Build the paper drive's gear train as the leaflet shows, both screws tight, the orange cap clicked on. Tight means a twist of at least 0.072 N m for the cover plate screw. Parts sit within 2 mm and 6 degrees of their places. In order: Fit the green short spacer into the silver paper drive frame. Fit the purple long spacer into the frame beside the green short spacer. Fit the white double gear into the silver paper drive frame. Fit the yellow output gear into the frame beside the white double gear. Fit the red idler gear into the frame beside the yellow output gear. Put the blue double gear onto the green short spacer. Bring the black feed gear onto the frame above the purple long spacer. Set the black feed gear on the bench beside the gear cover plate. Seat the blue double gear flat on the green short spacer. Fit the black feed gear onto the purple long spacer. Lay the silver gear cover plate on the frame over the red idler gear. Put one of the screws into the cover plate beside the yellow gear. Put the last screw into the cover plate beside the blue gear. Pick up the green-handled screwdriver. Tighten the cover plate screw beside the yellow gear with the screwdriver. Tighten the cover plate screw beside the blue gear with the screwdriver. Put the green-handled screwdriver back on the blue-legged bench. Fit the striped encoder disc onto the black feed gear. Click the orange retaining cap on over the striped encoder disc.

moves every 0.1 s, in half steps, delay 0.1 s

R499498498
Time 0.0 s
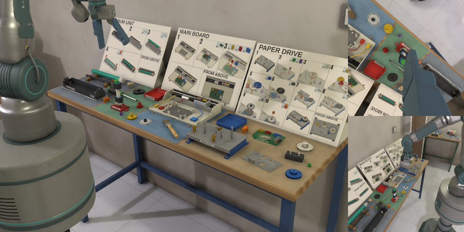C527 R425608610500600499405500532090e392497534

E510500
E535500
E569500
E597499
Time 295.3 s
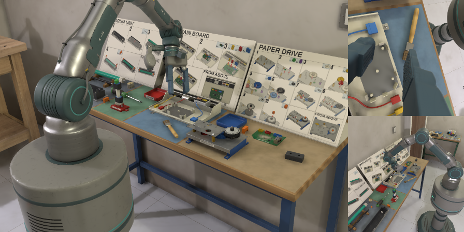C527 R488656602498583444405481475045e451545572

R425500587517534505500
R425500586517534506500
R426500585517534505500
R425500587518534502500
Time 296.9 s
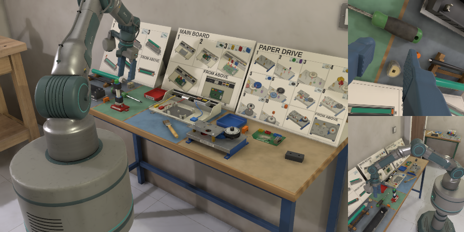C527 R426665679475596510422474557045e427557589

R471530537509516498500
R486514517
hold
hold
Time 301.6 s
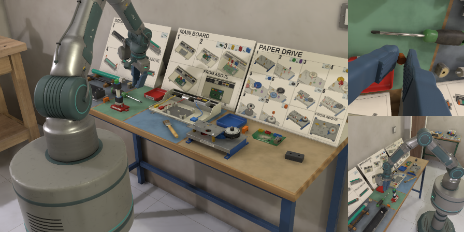C527 R446668656483596522440472575013e437540574

R570496417498512499500
R569496417498510499500
R569494416498510499500
R568492418498512499500
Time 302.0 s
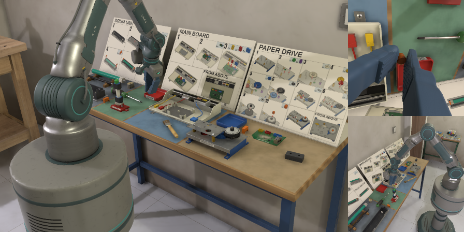C527 R463667636484596524448471580013e444534564

R568490418498512499500
R568490417498512499500
R568488419498512499500
R568488419498510499500
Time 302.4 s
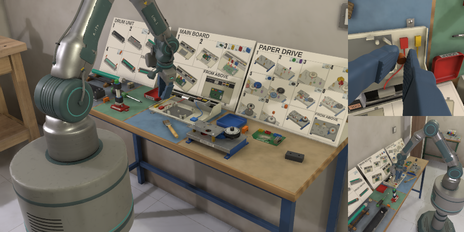C527 R478666618487596525455471585013e451530554

R568488418498510499500
R567488417498512499500
R568486419498512499500
R568486418498512499500
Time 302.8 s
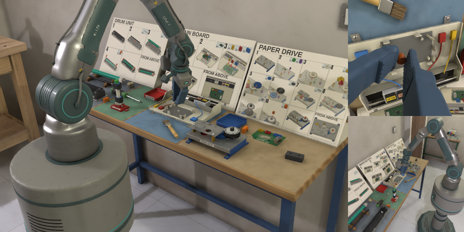C527 R493664601489596526462471588013e457527544

R568488417498510499500
R567488418498510499500
R567488420499512497500
R567486419499512497500
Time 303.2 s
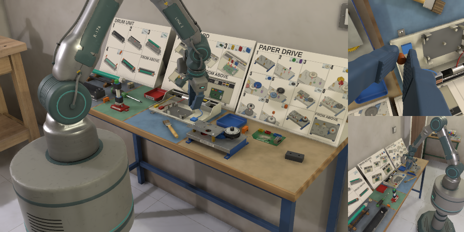C527 R508661583490596527470471591013e463526534

R567486418498512499500
R567486417498512499500
R567488418498510500500
R566488419498510500500
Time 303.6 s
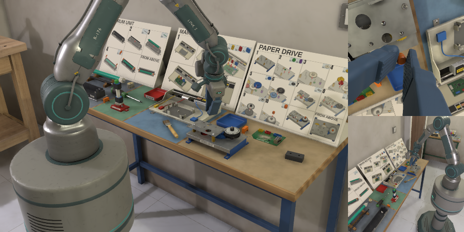C527 R523659565493596528478472593013e468526524

R559492427498512500500
R549500438498510498500
R531514461
R513524482
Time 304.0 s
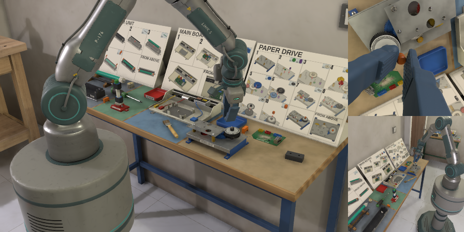C527 R537658549495596528486472595013e473529517

R501516494
R498504500
hold
hold
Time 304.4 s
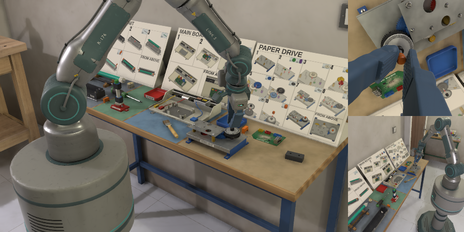C527 R539661547496596527486472595013e476531516

hold
hold
R496496499
R494496501
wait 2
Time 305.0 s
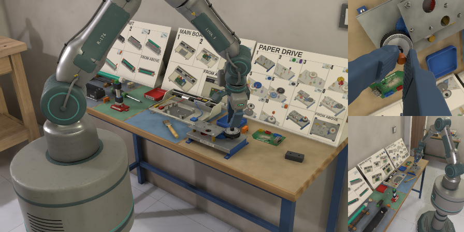C527 R538661547496596527486473595013e476531517

hold
R496500497502502500500
R496504499
R496504499502500500500
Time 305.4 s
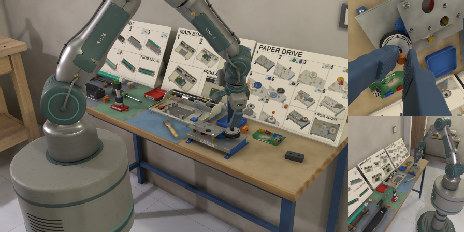C527 R538662547496596528486472595013e476531516

R496504499
R496506499
R498506500
hold
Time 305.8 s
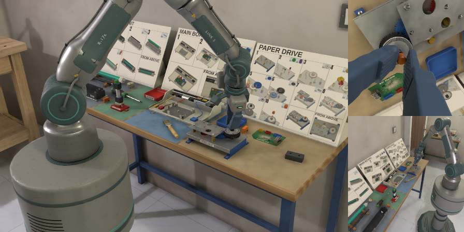C527 R538663547496596528487471595013e477532516

R498500500
hold
hold
R498498500500500500494
hold
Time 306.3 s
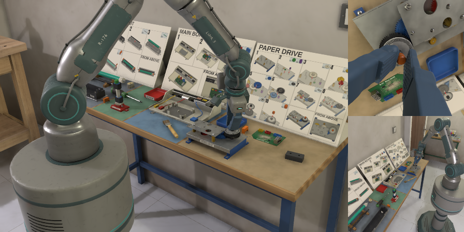C527 R538664547496596528487471595013e477532517

hold
R498496500
hold
R496502499
R496506499
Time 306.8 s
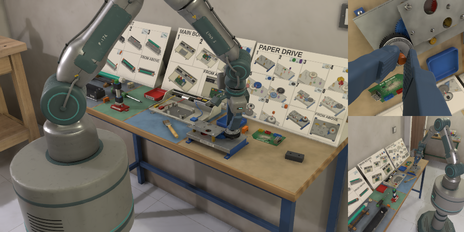C527 R538664547496596528487471595012e478532517

R496510499
R498516500
R496522499
R496526499
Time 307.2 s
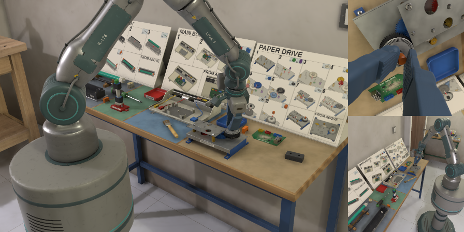C527 R538664547496596528487471595011e478532517

hold
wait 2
R498518500
R498510500
R498504500
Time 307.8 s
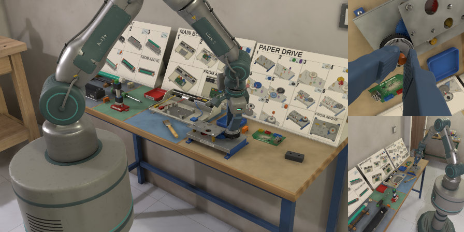C527 R538665547496596528487471595011e478533517

R498498500
R498496500
hold
hold
hold
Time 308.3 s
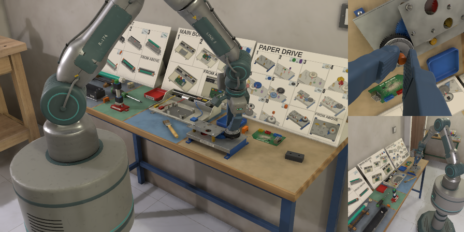C527 R538665547495596528487471595012e478532517

hold
hold
R498494500500500500510
R498494500500500500506
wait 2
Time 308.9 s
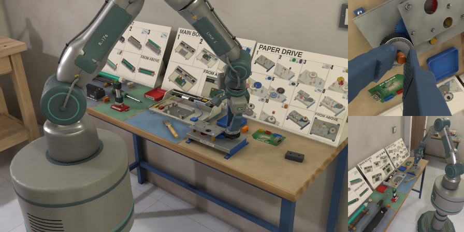C527 R538664548495596528487471595022e478532517

hold
hold
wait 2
R496478499
R496454501500500500514
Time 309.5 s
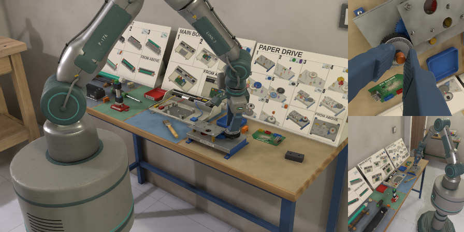C527 R538664547495596528487471595018e478532517

R496430501
R498418500500500500532
R498410498
R498412498500500500516
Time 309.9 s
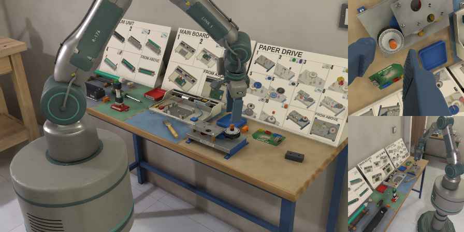C527 R538651548496596528487471595044e470526515

R498426500
R498444500
R498468500
hold
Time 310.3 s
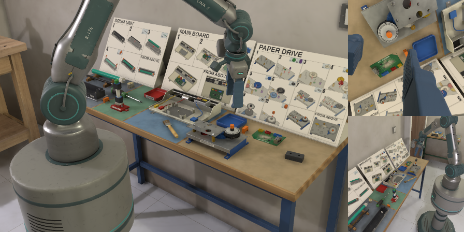C527 R538634548496596528487472595060e463521514

hold
hold
hold
hold
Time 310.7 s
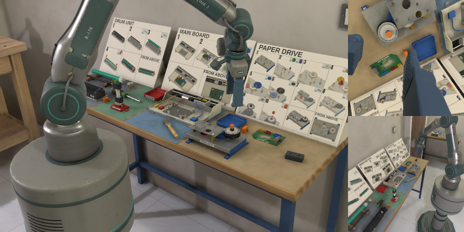C527 R538634548495596528487472595060e462521514

hold
hold
hold
hold
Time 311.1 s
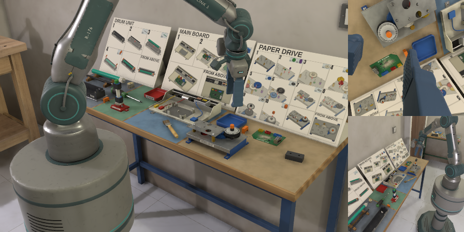C527 R538634548495596528487472595060e462521514

done
